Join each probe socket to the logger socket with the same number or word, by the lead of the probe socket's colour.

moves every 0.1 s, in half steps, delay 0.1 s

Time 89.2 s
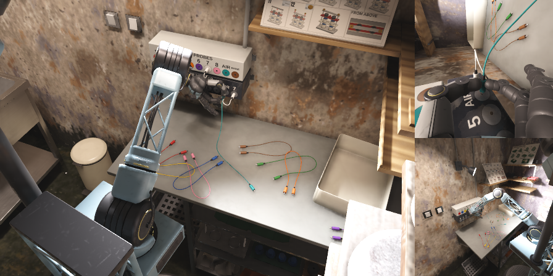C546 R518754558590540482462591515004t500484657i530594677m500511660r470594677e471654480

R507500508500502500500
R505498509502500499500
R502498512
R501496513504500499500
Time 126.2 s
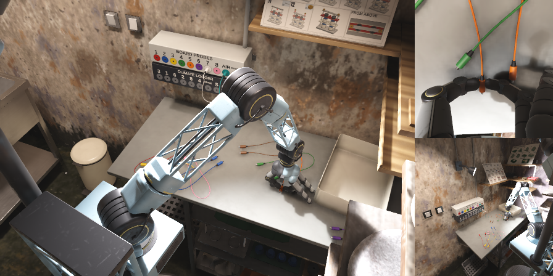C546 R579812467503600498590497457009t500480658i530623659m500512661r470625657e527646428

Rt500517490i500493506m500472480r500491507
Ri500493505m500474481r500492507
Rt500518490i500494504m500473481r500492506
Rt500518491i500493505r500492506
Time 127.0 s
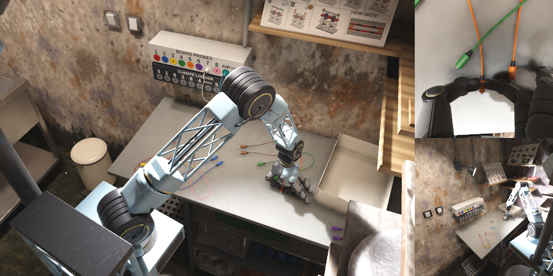C546 R579812467504600498590496457004t500482657i530612667m500510659r470613667e526646429

R496488501i500492505m500472480r500492505
R498474501i500492505r500492505
R499458498i500492505r500492504
R500446500501490502500
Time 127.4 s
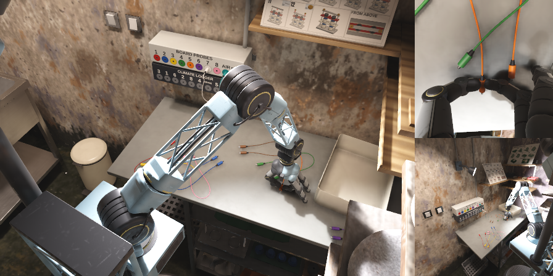C546 R579810467504600498590496457004t500482657i530605672m500510659r470606671e525644428

R500436506500474500500t500517490i500496502r500496502
R500438511500454500500r500494503e492468458
R499446513500438500500e501476452
R499454513499428503500i500498500
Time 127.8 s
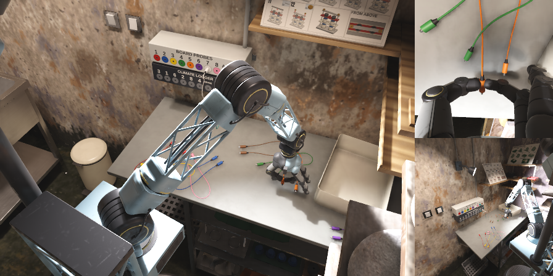C546 R579797468504600499596496474004t500482657i530599675m500510659r470599674e522637422

R498460516499426503500
R498458516500426500500i500497501
R499454515500426500500
R499452515499428503500
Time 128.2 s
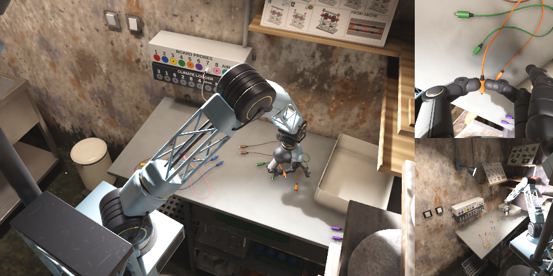C546 R579788472503600500596497526004t500482657i530597675m500510659r470596676e523634413

R498454516497428503500e511496457
R497456514497428503500
R496456512496426501500
R495454515494426502500
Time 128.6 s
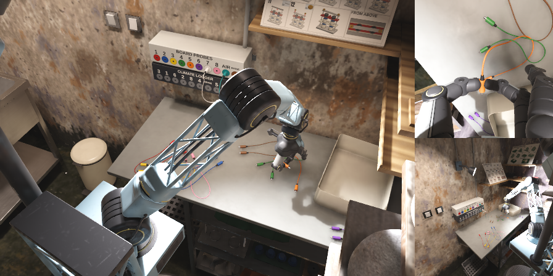C546 R578778475502600501570498572004t500482657i530595676m500510659r470595676e524632405

R497452514494428502500
R497452514493428503500e505500481
R498450511489428500500e502500484
R497446514487428499500
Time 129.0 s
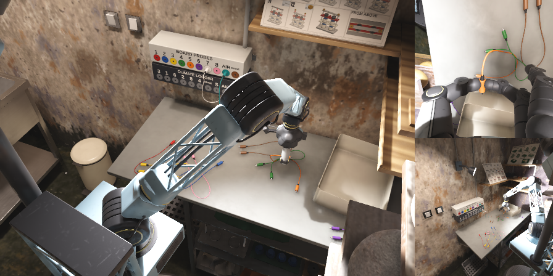C546 R578769477501600497523502597004t500482657i530595676m500510659r470595676e525632401

R494446513485430495500
R496444512482430492500
R495440510479430489500
R497434510477432485500
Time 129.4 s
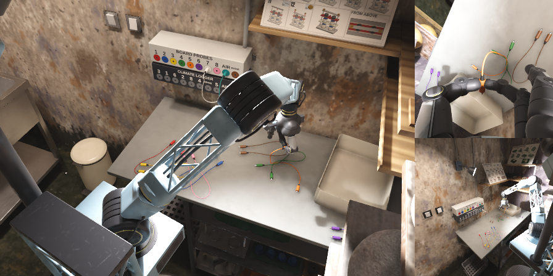C546 R577757480508599489471513595004t500482657i530595676m500510659r470595676e523630400

R496430506478434481500e459464505
R497426503477436475500e449456501
R496424501477440468500e434448500
R497420503477444462500e421444501
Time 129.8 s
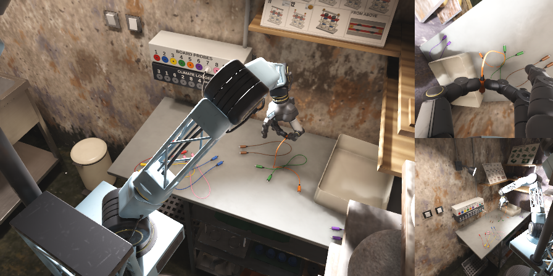C546 R577743481528594482434533567004t500482657i530595676m500510659r470595676e514622401

R497414503478446455500e411442496
R498384501484458463500e405440483
R497334499493480481500e403442467
R499280498498496494500e405448460
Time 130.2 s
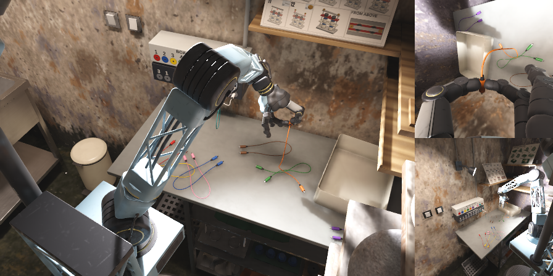C546 R578723482559580486427560533004t500482657i530595676m500510660r470595676e496610400

R499242498e411458464
R498282501e436474478
R498384501e473490491
R503474501
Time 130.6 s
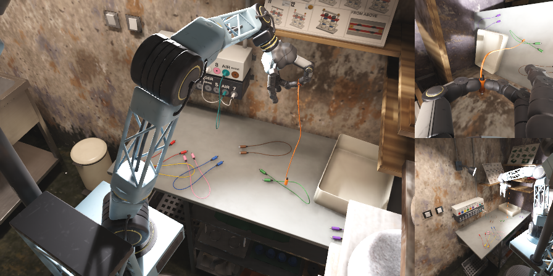C546 R577676482561578487428562531004t500482657i530595676m500510659r470595676e478601393

hold
hold
hold
hold
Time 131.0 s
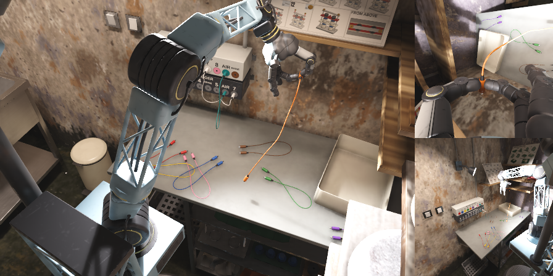C546 R577673482561578486428562531004t500482657i530595676m500510659r470595676e477601393

hold
hold
hold
hold
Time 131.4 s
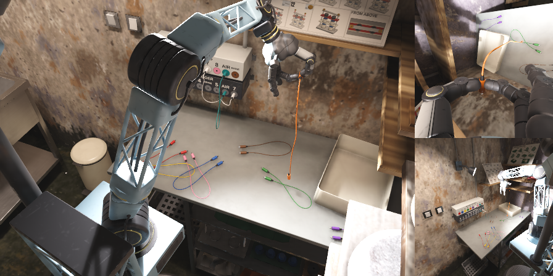C546 R578673482561578486428562531004t500482657i530595676m500510659r470595676e477601393

hold
hold
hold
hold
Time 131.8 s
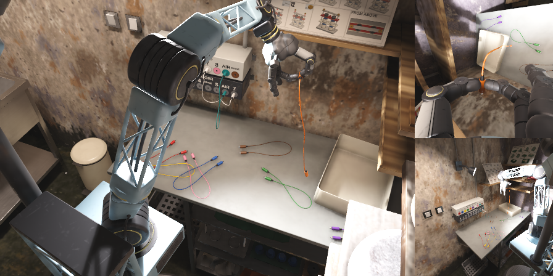C546 R578673482561578486428562531004t500482657i530595676m500510659r470595676e477601393

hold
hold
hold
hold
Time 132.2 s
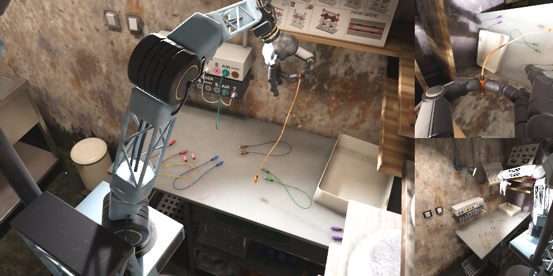C546 R578673482561578486428562531004t500482657i530595676m500510659r470595676e477601393

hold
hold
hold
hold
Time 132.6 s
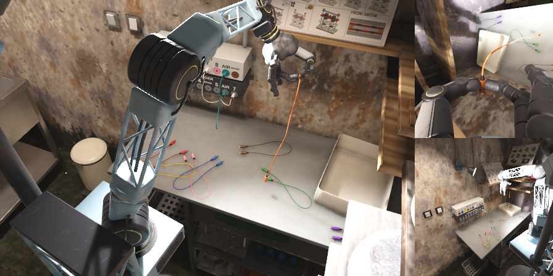C546 R578673482561578486428562531004t500482657i530595676m500510659r470595676e477601393

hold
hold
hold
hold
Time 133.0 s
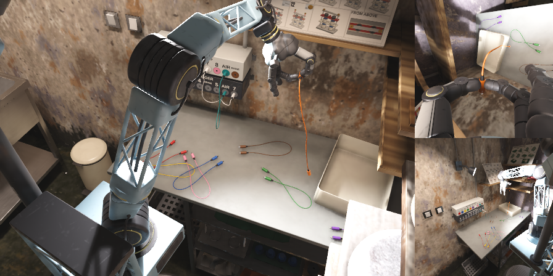C546 R578673482561578486428562531004t500482657i530595676m500510659r470595676e477601393

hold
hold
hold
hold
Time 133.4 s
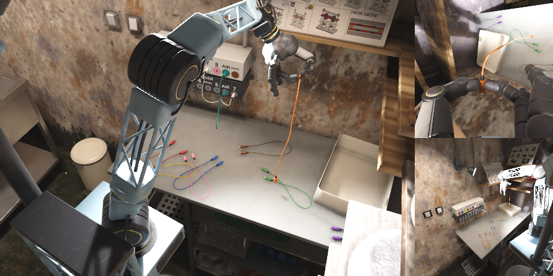C546 R578673482561578486428562531004t500482657i530595676m500510659r470595676e477601393

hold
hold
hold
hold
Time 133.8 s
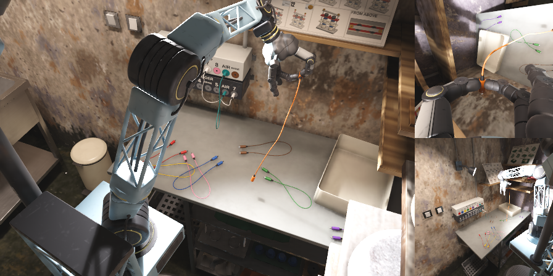C546 R578673482561578486428562531004t500482657i530595676m500510659r470595676e477601393

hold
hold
R475500503497498493500
R449500507494496485500
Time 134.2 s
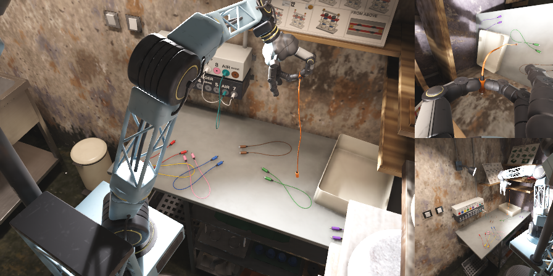C546 R578673482561578486428562531004t500482657i530595676m500510659r470595676e477601393

R432500512493496481500
R433502511495498483500
R441508508493498483500
R438508507493498483500
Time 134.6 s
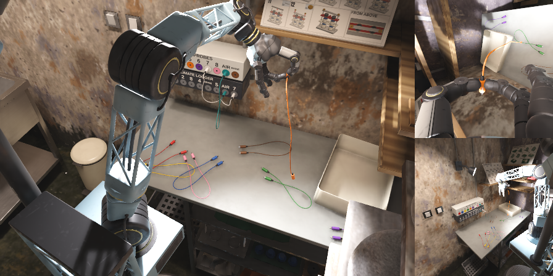C546 R566673484570570485435571527004t500482657i530595676m500510659r470595676e467598393

R435512510493498483500
R437516509493498483500
R439522509493498483500
R439526509493498481500
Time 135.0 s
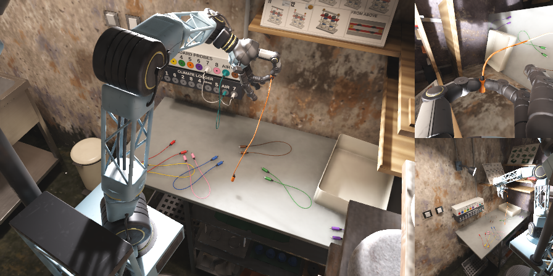C546 R553675485579559483444580523004t500482657i530595676m500510659r470595676e461597394

R437532509493498481500
R438540511493498483500e519506522
R438548511493498483500e531510531
R442558510494500485500e540516542
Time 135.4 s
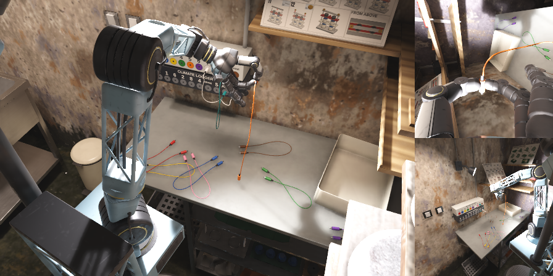C546 R540682487586547482455588518004t500482657i530595676m500510659r470595676e461597398

R453572516496500491500e553524554
R465586525499500496500e566532564
R467600532e574544579
R461608539e570554593
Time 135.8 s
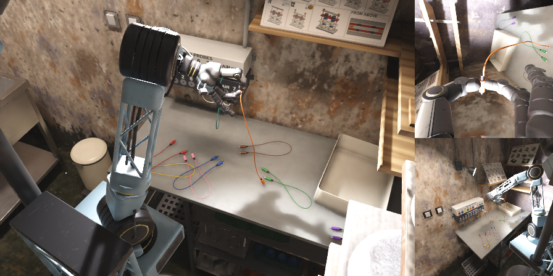C546 R530696490590540482462591515004t500482657i530595676m500510659r470595676e471602408

R451610545e563562602
R447608546e553568608
R444604550e541572611
R440598556e528576609
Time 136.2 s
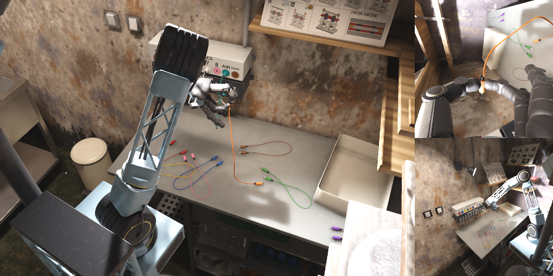C546 R520718499590540482463591515004t500482657i530595676m500510659r470595676e484614429

R433592558e512580609
R428586563e500580605
R425578568e488580601
R427568576e479578594
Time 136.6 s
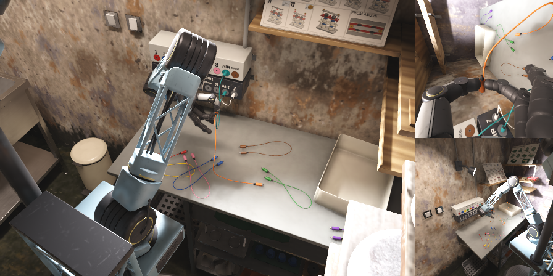C546 R507738511590540481463592515004t500482657i530595676m500510659r470595676e488631452

R439552590e473576586
R455538604e465570576
R483524610e445546562
R507514607e428522547
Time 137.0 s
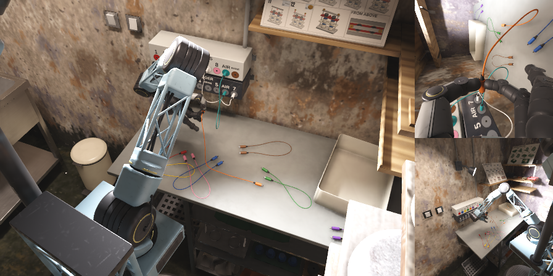C546 R494750530590540481462591515004t500482657i530595676m500510659r470595676e482647471

R522502590e448516533
R528500573e481524522
R529498553
R525496537
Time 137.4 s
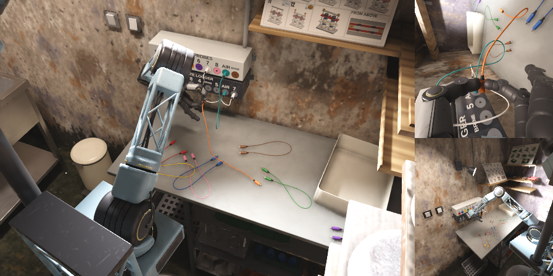C546 R496752549590540480463592515004t500482657i530595676m500510659r470595676e472653480

R514496520
hold
hold
hold
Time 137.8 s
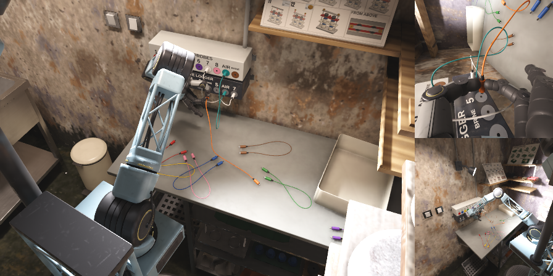C546 R500752555590540481462591515004t500482657i530595676m500510659r470595676e472656481

R510502505
R521504511
R529506519
R528506521502500499500
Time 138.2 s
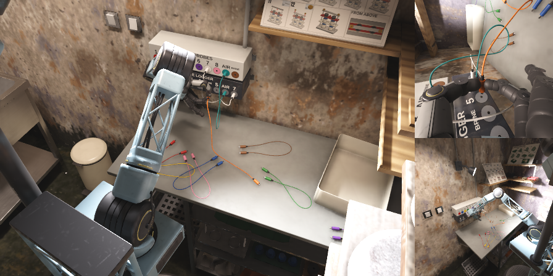C546 R502752556590540482462591515004t500482657i530595676m500510659r470595676e473656481

R522506519t500518489i500499500m500471479r500499500
R515504516e508514505
R510502513
R508500510
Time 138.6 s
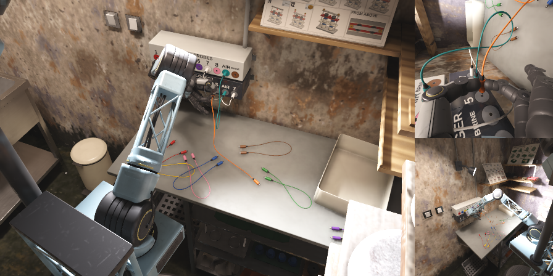C546 R506754560590540482463591516004t500482657i530594676m500510660r470594676e474659482

R509500507
R508500505
R508502505
R508502505
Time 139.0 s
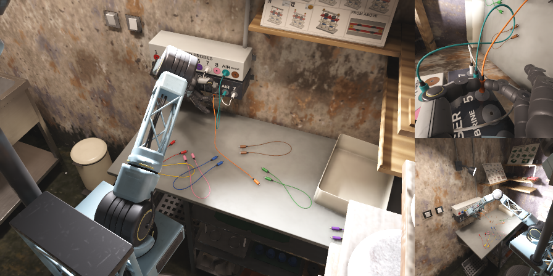C546 R508754562590540482463591516004t500482657i530594676m500510660r470594676e474660483

R507502506
R505500507
R501498508500498500500
R500498511502496499500
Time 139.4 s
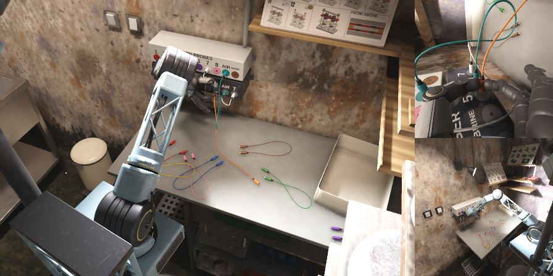C546 R509754563590540483462591515004t500482657i530594676m500510660r470594676e474661483

R498496511504496499500
R494496513504498499500
R496496512
R498496511
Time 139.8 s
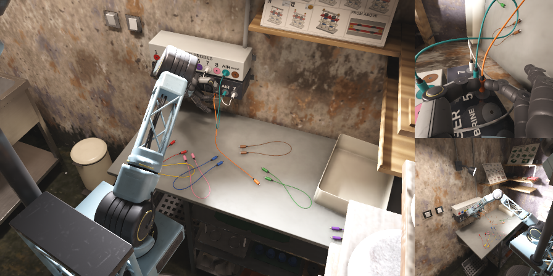C546 R509754563591539486463592515004t500482657i530594676m500510660r470594676e474660483

R498496511
hold
hold
R500498504502500499500
R500498500i500501500m500471479r500501500
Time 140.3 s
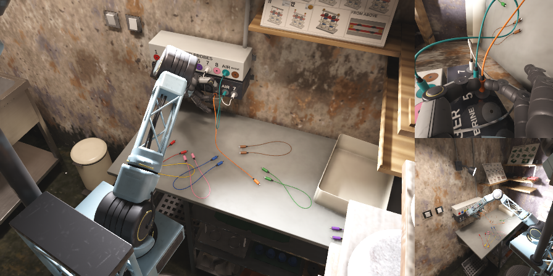C546 R509754564591539487463592514004t500482657i530594676m500510660r470594676e474660483

R500498500t500513493i500508496m500479486r500506497
Rt500503498i500517491m500496495r500518490
R498498501500502500500t500496501i500523487m500509500r500520488
Rt500495501i500518489m500511500r500524484
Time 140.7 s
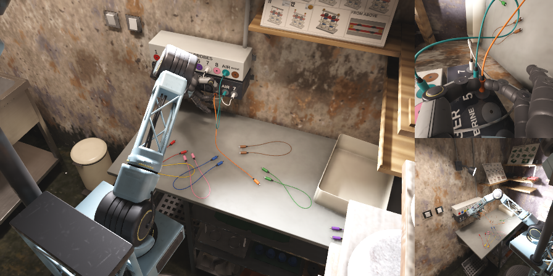C546 R509754564591539488463592514005t500482657i530601673m500510660r470600674e474659482

Rt500494501i500515488m500511500r500518486
Ri500506495m500506501r500513489
Rt500498500i500508493m500501500r500510491
Ri500504497r500504497
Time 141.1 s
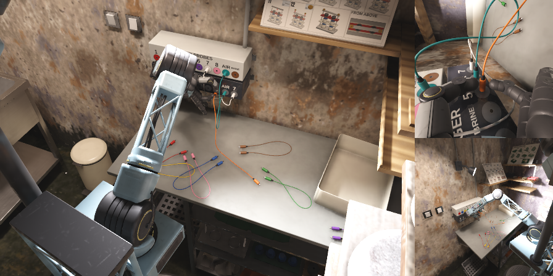C546 R509754564591539487463592514021t500477658i530619662m500522660r470624657e474659483

Rt500501500i500504497r500499501
Rr500496504
Rr500499501
Rr500501500
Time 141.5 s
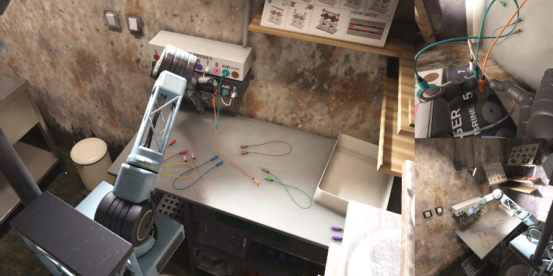C546 R509754564591539487463592514021t500477658i530624658m500521660r470625657e474659483

Rr500501499
R502500495502496499500r500501499
R500500489504492499500r500499500
R501500485504488499500r500499501
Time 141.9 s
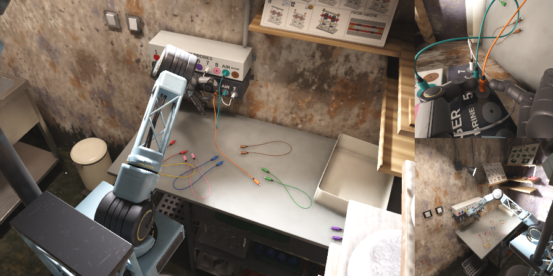C546 R509754563591539488463592515020t500477658i530624658m500521660r470626656e474659482

R501502485504486499500
R501502487504488499500e512480482
R500500489504492499500
R500502494503496501500
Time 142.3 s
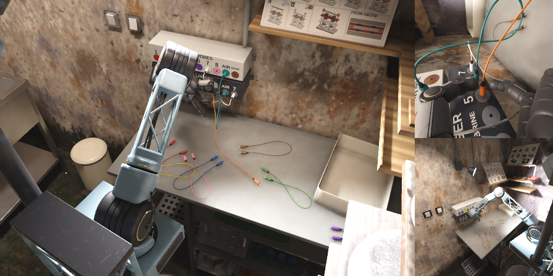C546 R509754561593538498463592514020t500477658i530624658m500521660r470625657e475654479

hold
hold
Rt500501500m500499500
Rt500505500m500495500
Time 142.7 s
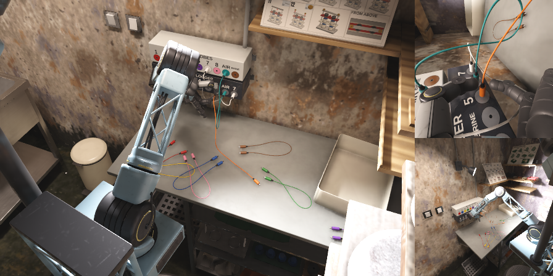C546 R509754560593538500462592514020t500477658i530624658m500521660r470625657e476653478

hold
Rm500495500
Rt500503500m500495500
Rt500503500m500495500
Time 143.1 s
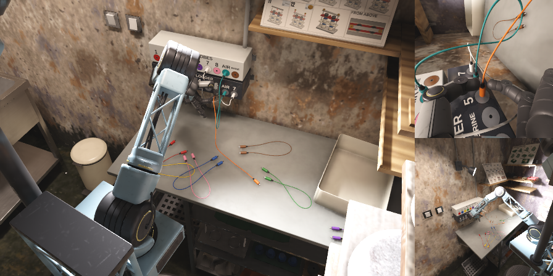C546 R509754560592538500462592514012t500481658i530624658m500516660r470625657e476653478

Rt500503500m500495500
Rt500504500m500495500
Rt500499500m500499500
Rt500504497i500499501m500492495r500497502
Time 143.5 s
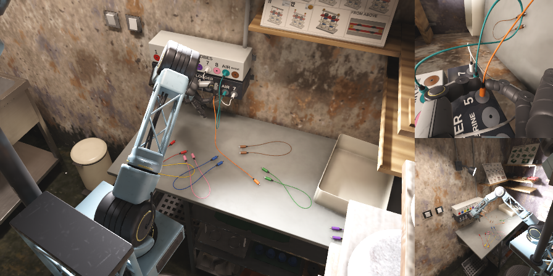C546 R509754560592538500462592514005t500484658i530624658m500512660r470625657e476653478

Rt500509493i500495504m500484489r500493506
Rt500513492i500491507m500479486r500493506
Rt500514492i500491507m500480487r500492506
Rt500510495i500492506m500485491r500492506
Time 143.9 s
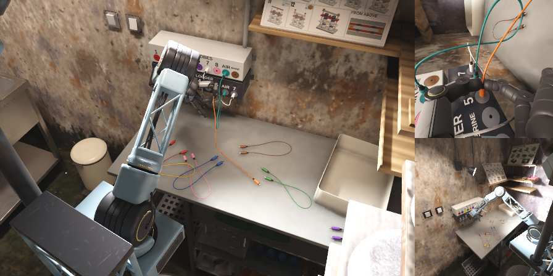C546 R509754560593538500462592514001t500485657i530619662m500509658r470620661e476653478

Rt500508497i500492505m500488494r500492506
Ri500492505r500492505
Rt500508496i500492505r500492505
R501498502i500492505m500487493r500492505
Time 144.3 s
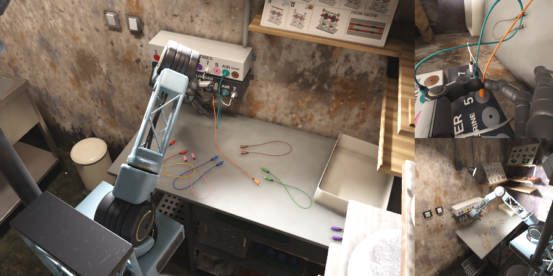C546 R509754560593538500462592514001t500485657i530609669m500510659r470610668e476653478

R497496503i500492505r500492505
R492494507t500510495i500493503m500485492r500492504
R495496510t500511494i500496502m500483490r500496502
R501498513t500513492i500497501m500480487r500497501
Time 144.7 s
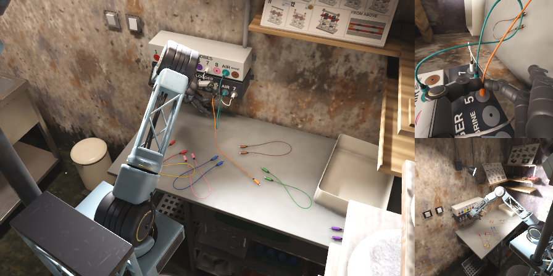C546 R508754560592538500462592514001t500485657i530600674m500510659r470601674e476653478

R506498515t500515491i500497501m500477485r500497501
R507498517t500516490m500475483
R506500515t500518489m500473480r500497501
R507500517
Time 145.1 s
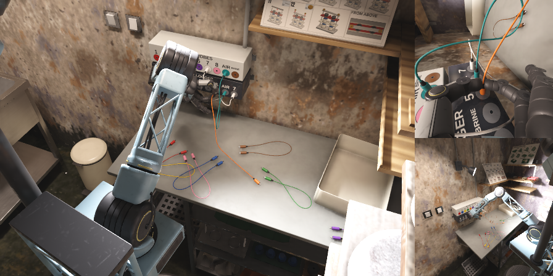C546 R508754562592538499462592514000t500486657i530596676m500510659r470596676e475653478

R506500521i500499500m500472481
R507498523
hold
R507498523
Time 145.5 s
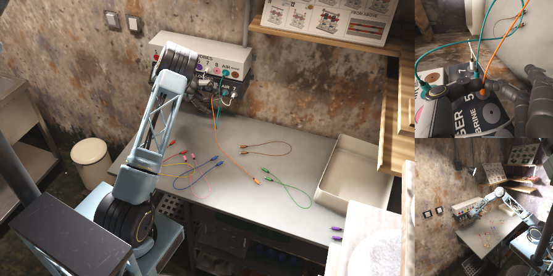C546 R508754562593538500462592514000t500486656i530594676m500510659r470595676e475654479

hold
hold
R504498511
R503498501t500516490i500501500m500473481
R503500501t500510494i500508496m500481488r500508496
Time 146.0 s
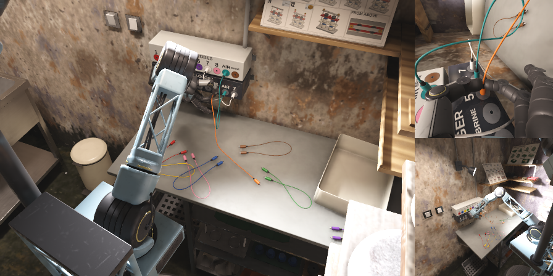C546 R508753562593538500463592514000t500487656i530594676m500510659r470595676e475653478

Rt500498499i500520489m500498497r500520489
Rt500490501i500523486m500511501r500522487
Rt500489501i500521487m500514501r500520487
Rt500489502i500515489m500514502r500514489
